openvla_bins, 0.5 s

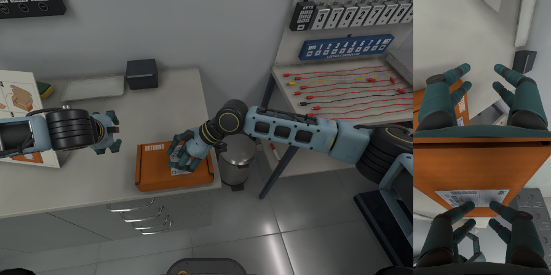R -88 62 584, -67 50 55, 13 81 -57, 24, tips 18 -20 132, 19 20 131, -19 20 131, -19 -20 131. L -279 -14 584, -15 0 99, -11 -99 -2, 39, tips 18 28 131, 19 -28 131, -19 -28 131, -19 28 131. Base. Head 0 55. Camera 1495, 0 -58 -82

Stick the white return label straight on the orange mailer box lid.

136 104 98 128 128 128 100 130 119 128 128 137 128 128 134 128 128 122 128 128 128 130 128 128 128 90 128 128 128 128 128 128 128 128 128 128 128 128 128 128 128 128 128
